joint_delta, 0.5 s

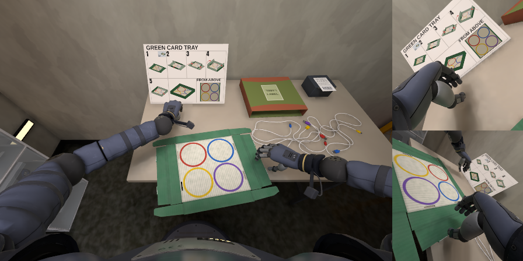R joints 48 82 -94 114 -15 7 70, 393 -273 862, 19 21 -96, 60 75 29, 46, tips 15 16 125, 21 77 126, 4 77 125, -12 78 122, -28 79 109. L joints 44 26 -71 82 -10 -45 75, 663 85 856, 43 -6 -90, -89 13 -44, 20, tips 15 -29 124, 21 -64 126, 4 -64 125, -12 -65 122, -28 -67 109. Torso joints 761. Base. Head 0 54. Camera 123 0 1463, 58 0 -81, 0 -100 0

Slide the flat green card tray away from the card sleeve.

R445513495437547620369500t500500500i500500500m500500500r500499500l500499500 L501500500500501500499501t500500500i500500500m500501500r500500500l500500500 B500500500
